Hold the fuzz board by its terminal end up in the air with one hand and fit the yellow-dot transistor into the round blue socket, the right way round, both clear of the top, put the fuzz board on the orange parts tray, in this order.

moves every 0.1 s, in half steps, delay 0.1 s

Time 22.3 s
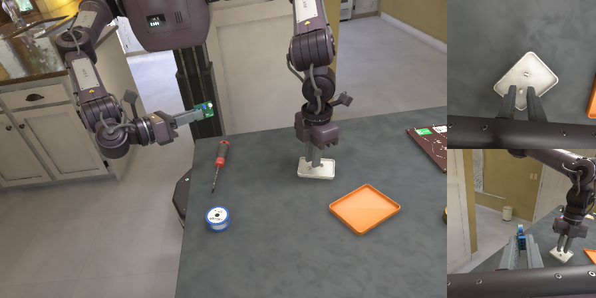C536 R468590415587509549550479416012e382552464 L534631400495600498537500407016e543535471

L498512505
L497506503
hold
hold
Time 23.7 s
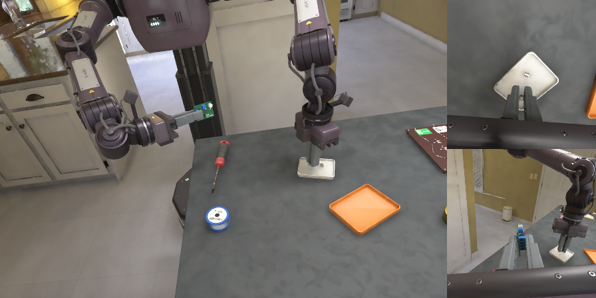C536 R468590414587509549550479416012e382552464 L534628400495600497537499407007e545534473

L467460507484526501500e526478525
L464464506480528503500
L461464505480530503500
L460464507479530501500
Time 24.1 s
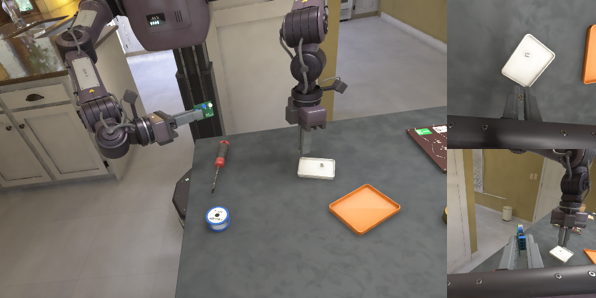C536 R468590415587509549550479416012e382551464 L528619401492599486520488403007e552529480

L460464507479528501500
L460464507480528503500
L460464507480530503500
L461464509480530503500
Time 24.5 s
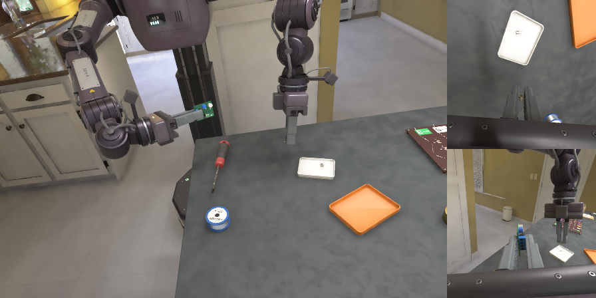C536 R468590415587509549550479416012e382551464 L520612402487595473499473404007e558528488

L460462507480530503500
L458462508479530501500
L459464510479530501500
L461464509480528503500
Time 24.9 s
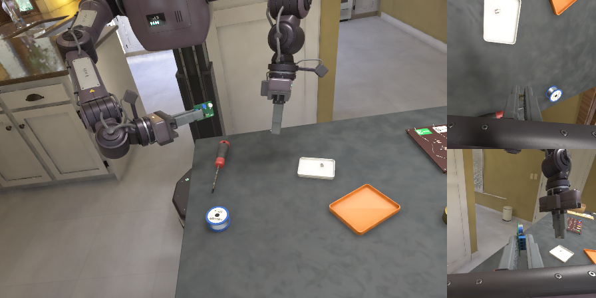C536 R468590415587509549550479416012e382551464 L511604403478590463477458412007e562528494

L460464507480528503500
L458462508480530503500
L459462510479530501500
L459464510479530501500
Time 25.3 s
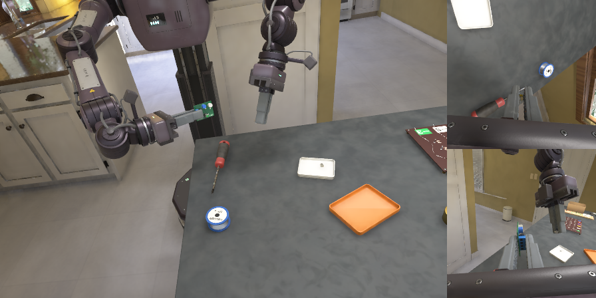C536 R468590415587509549550479416012e382551464 L503596405467583455460445427007e565529499

L460464512480530503500
L460462512480530503500
L460462512480528503500
L457464511480528503500
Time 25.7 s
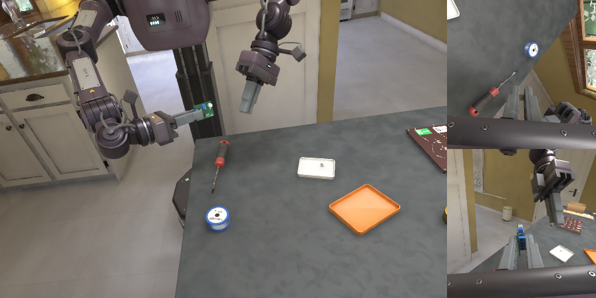C536 R468590415587509549550479416012e382551464 L494589407456575451446434447007e566529503

L459466510479528501500
L460470512482528502500
L462480511485522501500
L461492509488516502500
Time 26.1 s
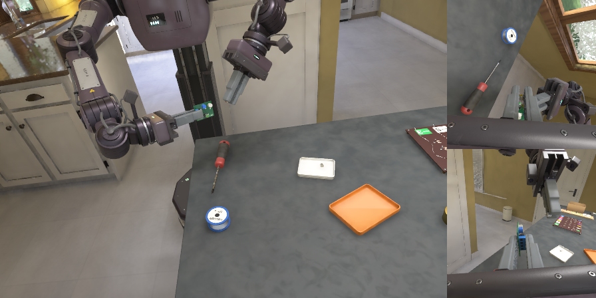C536 R468590415587509549550479416012e383551464 L485581409444567452438427470007e567530505

L462504507492510501500e495494485
L464514506
L466518505498502501500
L466524505
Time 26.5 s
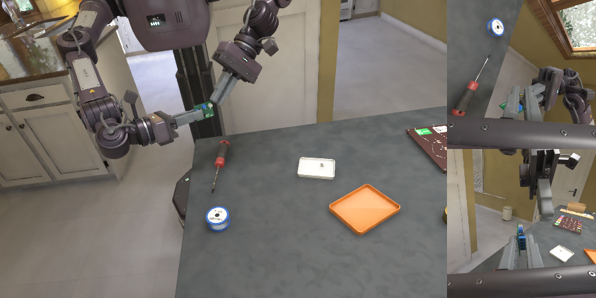C536 R468590415587509549550479416012e382552464 L478582410440564452436425480007e566529503

L480516505
hold
hold
hold
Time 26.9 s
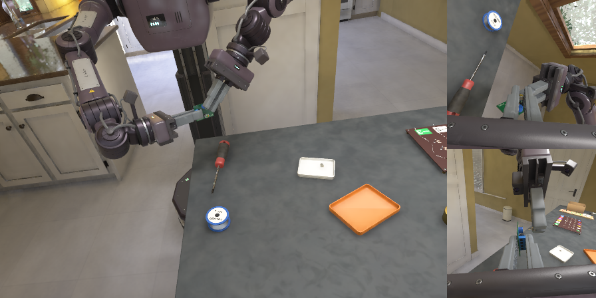C536 R468590415587509549550479416012e382552464 L473586410439564452437425480007e565529500

L496498506497496499500
L494498506493494498500
L494500508494494500500
L496500508496496499500
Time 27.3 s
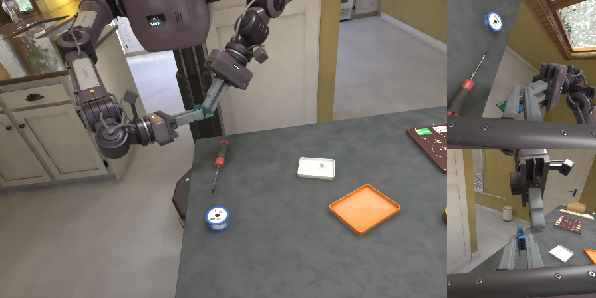C536 R468590415587509549550479416012e382552464 L473586411441563450437425481007e565530501

L496500506
L495498504
L496498506
L496498506
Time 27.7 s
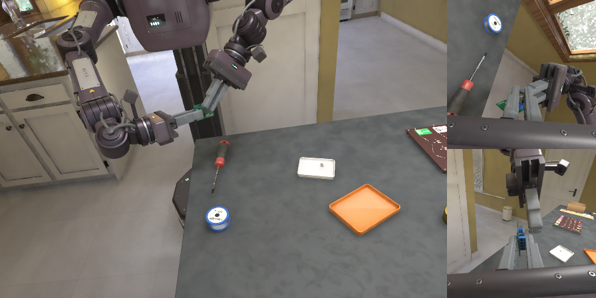C536 R468590415587509549550479416012e382552464 L472586412442562447437425481007e566530501

L496500506
L496500506
L496498508
L494498508
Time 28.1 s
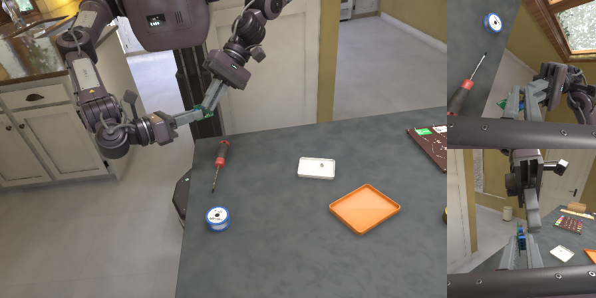C536 R467590415586509549550479416012e382552464 L472586412442562447437425481007e566530502

hold
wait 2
L496500506
L494500508501500497500
L493500511503500497500
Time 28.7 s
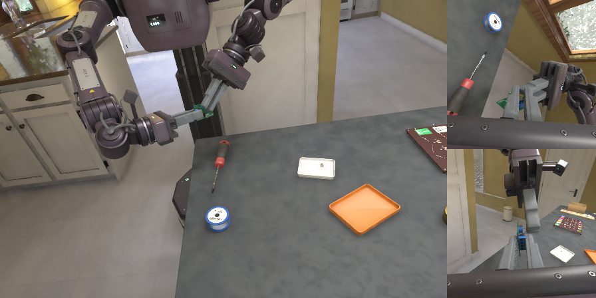C536 R467590415586509550550479416012e382552464 L472586413442562447437425481007e566530502

L491500511503500497500
L491500511502502499500
L491500511499504503500
L491500511498504505500
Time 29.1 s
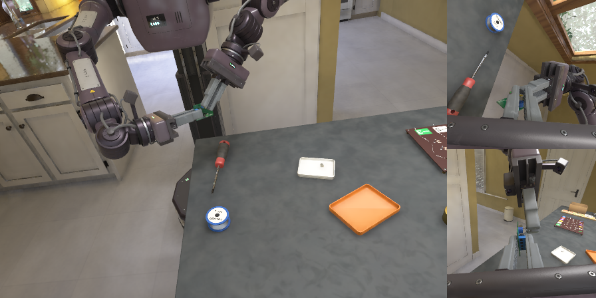C536 R467590415586509550551479417012e382552464 L472586413444564447436426480007e565530501

L491500511498504507500
L491500510498504507500
hold
L493500509
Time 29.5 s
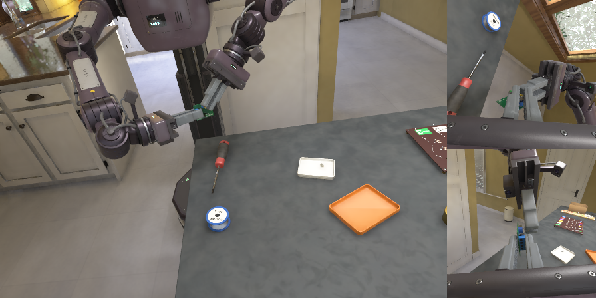C536 R467590415586509550551479417012e382552464 L472586413441560446439423482007e566531503

L493500509502502499500
L493500509503502497500
L493500509503502497500
hold
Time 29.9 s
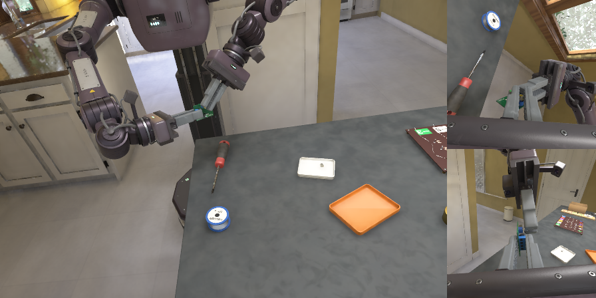C536 R467590415586509550551479417012e382552464 L471587414441561446438424482007e566531503

L494500508502500499500
hold
hold
L495498504
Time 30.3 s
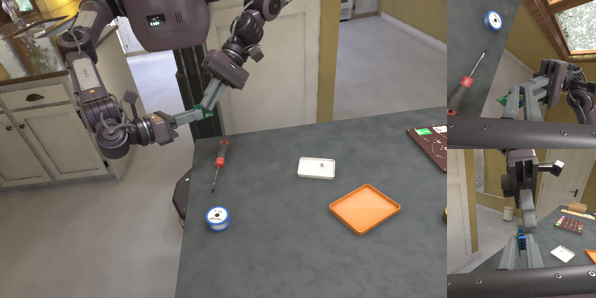C536 R467590415586509550551479416012e382552464 L471586414442561446437424481007e566531502

L496498501
L498498501
L498498501
L498498501
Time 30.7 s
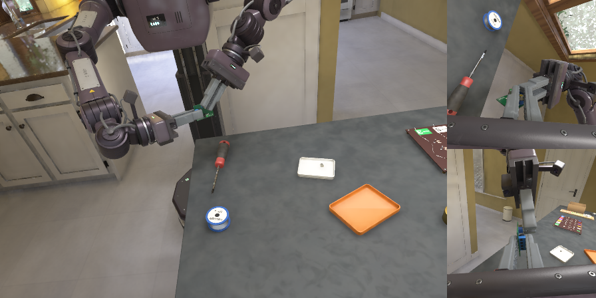C536 R468590415587509549550479416012e382552464 L471586413442562447437424481007e566531502

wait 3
L498498505500500500510
L498498505500500500509
hold
hold
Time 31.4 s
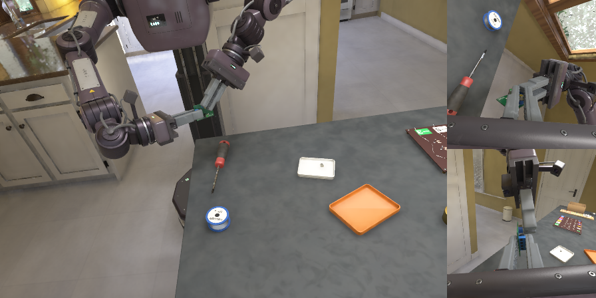C536 R468590415587509549550479416012e382552464 L471586414442562447437424481007e566531502

L498498501
L504496494
L512494487498502501538
R498498505495500498500 L513494489494508502500
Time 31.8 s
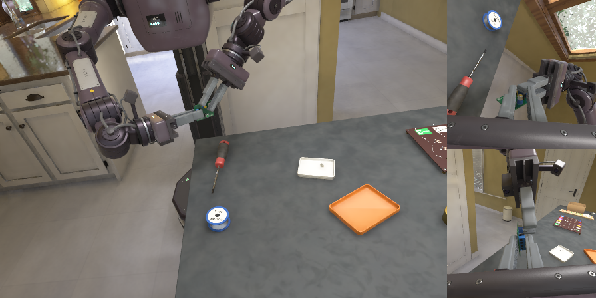C536 R468590415587509549550479416012e382552464 L472586413442562447437424481016e566531502

R498498507488498496500 L507496495489516504500
R496496508483498495500 L503496501484524508500
R496496506483498495500 L501496504480528509500
R496496506483498495500 L500496506479530507500
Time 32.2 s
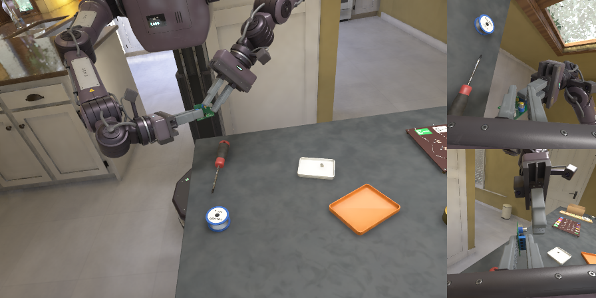C536 R468590415586511549550471418012e381551464 L474585411434555450439421494016e567532505

R498496505481498494500 L501496508479530507500
R496498506481498494500 L501496508479532507500
R496498508481498494500 L501496508480532505500
R496496508482498496500 L500498511482532502500
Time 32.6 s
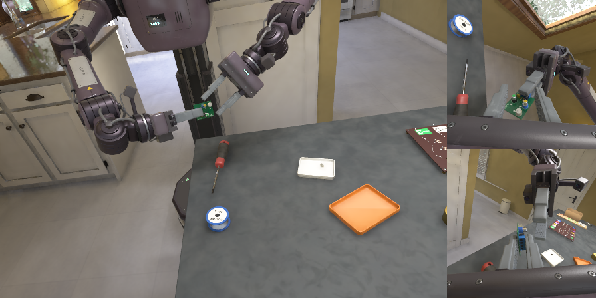C536 R468590415586514549550458424012e379550463 L474585412420544459445419521049e567534506

R498496505482498496500 L500498511482532502500
R498496507481496494500 L500498511482532502500e486490473
R498496507483496493500 L502498512483532500500e489490470
R496496506483498493500 L502498512482532498500
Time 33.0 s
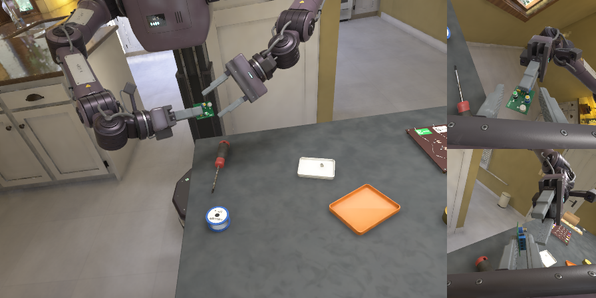C536 R467589416586518549550446432012e377548463 L475585414411538474455423544054e566533502

R496498506482498496500 L500502513482534496500
R496496506482498496500 L500500513483534493500
R498496507481498494500 L500500513485532493500
R496498508481498494500 L498502511485528494500
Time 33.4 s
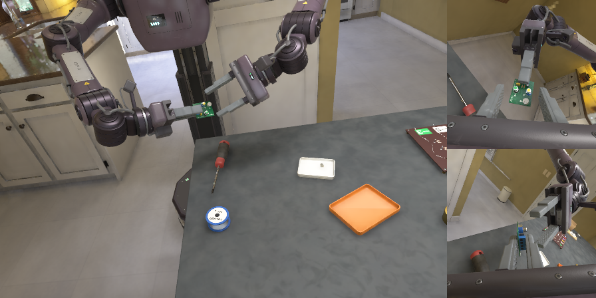C536 R467589417585521547549435441012e374546463 L476585416408538492466431565054e563531496

R496498506483498495500 L493506511488524496500
R498498505486498496500 L486508509492516496500
R498496505488498496500 L477510506497508497500
R498496505 L470510506
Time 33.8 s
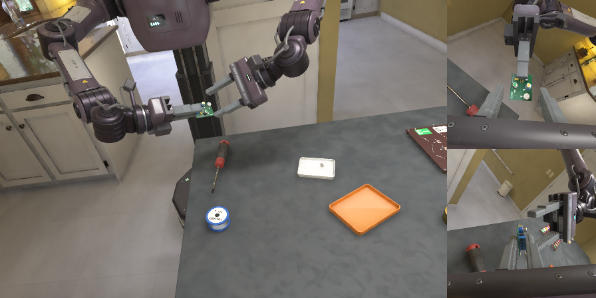C536 R467589417586524546547427451012e372544463 L475587418409541505477439575054e560529490

R498498505497500499500 L470510506
L480506505
hold
hold
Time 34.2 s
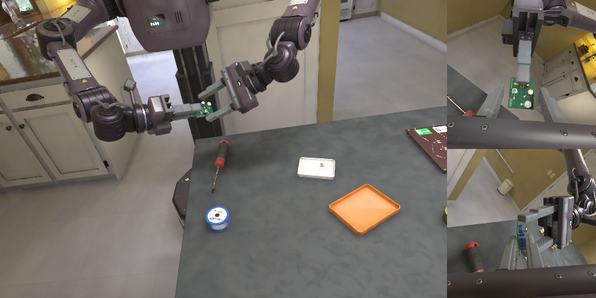C536 R467589417586524546546424453012e372543463 L469589418409541506477439576054e558530488

hold
L498500505498498501500
L496502506498496501480
L496500506498498501500
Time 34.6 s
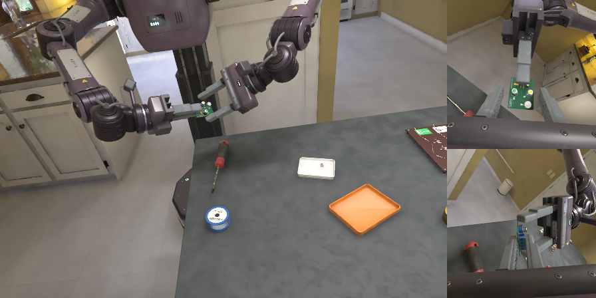C536 R467589417586524546546424453012e372543463 L469589418409541505477439576054e559530488

hold
hold
hold
hold
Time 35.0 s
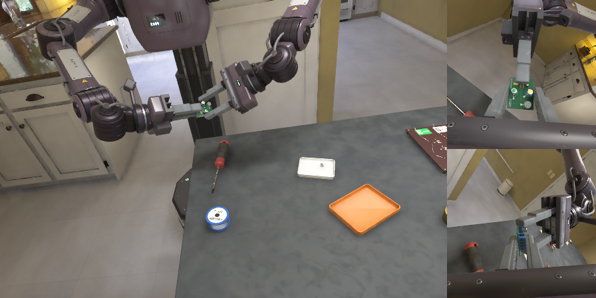C536 R467589417586524546546424453012e372543463 L469589419409541504477440576039e559530489

hold
L499498503500500500492
hold
hold
R497498503500500500518
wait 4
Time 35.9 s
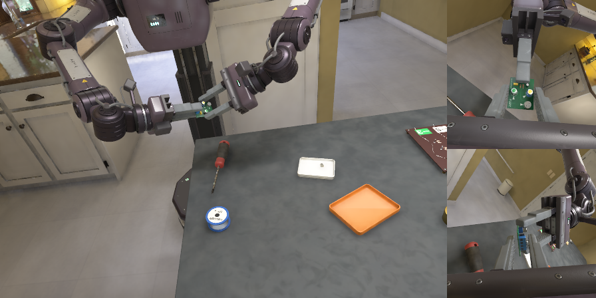C536 R467589417586524546546425453028e372543463 L469590419409541504477440576039e559530489

hold
R487494498
R466488487
R443484484 L506500504
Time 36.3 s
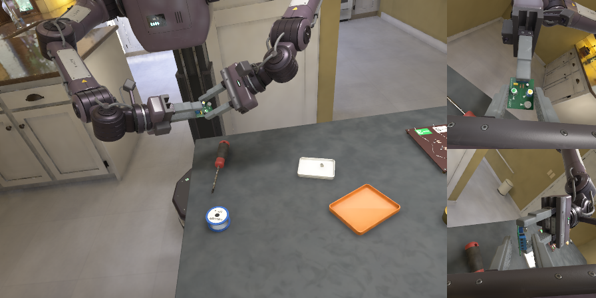C536 R466589417586524546546425453030e371543463 L469589419409541504477440576039e559530489

R430486495 L518504509499498498500
R423488510 L534510499501490496500
R413490524 L544514480500480489500
R406492528 L550516466501472485500
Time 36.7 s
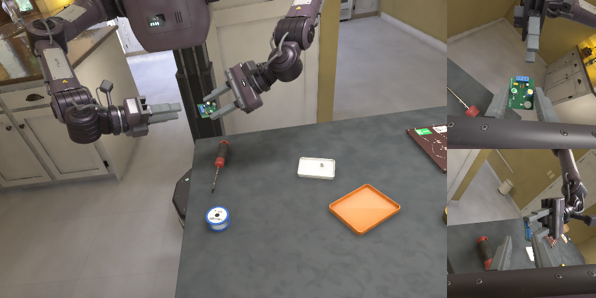C536 R452586415586524545546425453030e363541465 L473591419409542501473440575039e561530492

R405492531 L551518459500468483500
R426494526 L554518456500468483500
R464496512 L554518456500468483500e504492505
R493498505 L556518455500468483500
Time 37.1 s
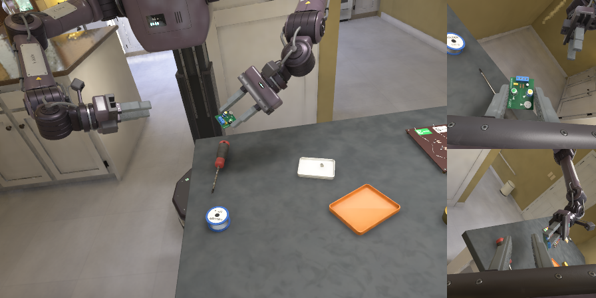C536 R433585421586524545546425453030e348536471 L485595410417553482450444566039e563530496

L556518455500468483500
L557518457500468483500
L555516458500468483500
L555516458500468483500
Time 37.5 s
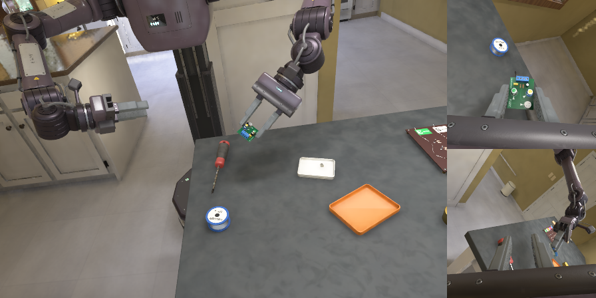C536 R433585421586524545546425453030e348536471 L498600399431563464429451551039e564529497

L556516459500468483500
L556516459500468483500
L558516459500466483500
L558518461500466483500
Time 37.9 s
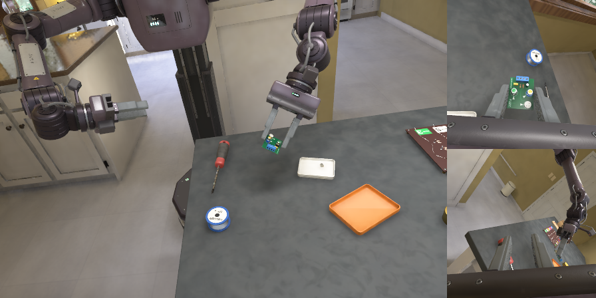C536 R433584421586524545546425453030e348536471 L511604389450570450414461531039e563529496

L558516461502468482500e480490467
L558514461502468482500
L558512461500468483500
R497498503 L557516463500468483500
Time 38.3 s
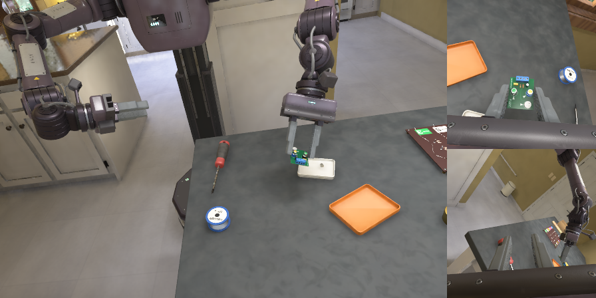C536 R433585421586524546546425453030e348536471 L524608380473576441404472508039e560528491

L559514463500468483500
L559514463500468483500
L558514465500468483500
L558514465500468481500
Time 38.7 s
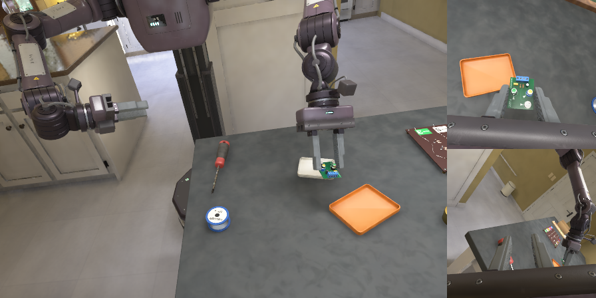C536 R433584421586524546546425453030e347536471 L537612371498578438403484484039e555528483

L558512465500468481500
L551518470501470485500
L539528478500476487500
L523540488499486492500
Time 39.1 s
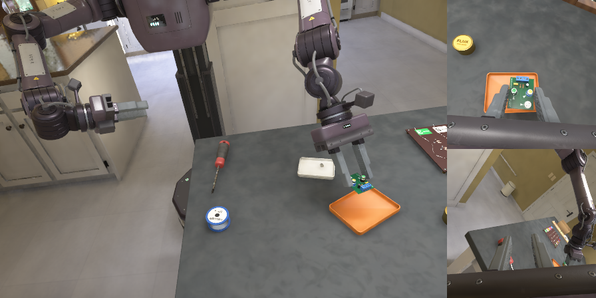C536 R433585421586524546546425453030e347536471 L550616363522578441408497461039e545531473

L510552499501494496500
L503544503
L499520503
hold
